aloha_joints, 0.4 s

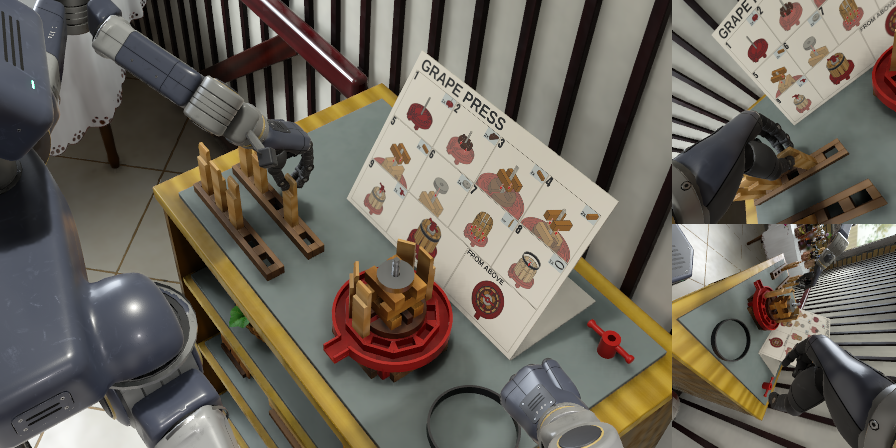R joints 87 84 -71 72 124 -87 -115, 466 -459 238, 57 1 -82, -3 100 0, 29, tips 15 16 125, 15 77 125, 6 43 74, -10 41 66, -21 39 60. L joints 45 95 -101 114 52 -67 80, 480 137 128, 0 1 -100, -100 2 0, 6, tips 15 -36 125, 24 -58 125, 6 -58 125, -10 -40 66, -22 -39 59. Torso joints 601. Base. Camera -27 -725 1143, 38 55 -75, 82 -57 0
[0.780, 1.655, -1.771, 1.994, 0.913, -1.174, 1.392, 0.07, 0.015, -0.036, 0.125, 0.024, -0.058, 0.125, 0.006, -0.058, 0.125, -0.010, -0.040, 0.066, -0.022, -0.039, 0.059, 1.510, 1.463, -1.244, 1.260, 2.159, -1.512, -2.013, 0.30, 0.015, 0.016, 0.125, 0.015, 0.077, 0.125, 0.006, 0.043, 0.074, -0.010, 0.041, 0.066, -0.021, 0.039, 0.060, 0.601, 0.000, 0.000, 0.000]

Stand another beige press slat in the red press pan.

[0.781, 1.677, -1.754, 1.996, 0.942, -1.178, 1.386, 0.00, 0.017, -0.054, 0.118, 0.022, -0.049, 0.123, 0.006, -0.050, 0.122, -0.010, -0.040, 0.063, -0.021, -0.039, 0.057, 1.511, 1.460, -1.245, 1.261, 2.158, -1.511, -2.015, 0.30, 0.015, 0.017, 0.125, 0.015, 0.076, 0.125, 0.006, 0.044, 0.074, -0.010, 0.041, 0.065, -0.021, 0.038, 0.060, 0.602, 0.000, 0.000, 0.000]
